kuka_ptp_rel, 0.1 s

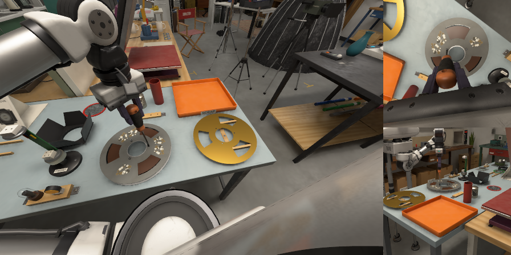R joints -77 115 57 122 52 101 91, 560 33 183, 1 1 -100, -55 83 0, 31. Torso joints 525. Base. Camera 242 -28 454, 61 -23 -76, -36 -93 0

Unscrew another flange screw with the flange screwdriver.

PTP_REL {A1 -0.14, A2 0.40, A3 0.10, A4 -0.13, A5 -0.16, A6 -0.12, A7 -11.59}
GRIP(21.7)
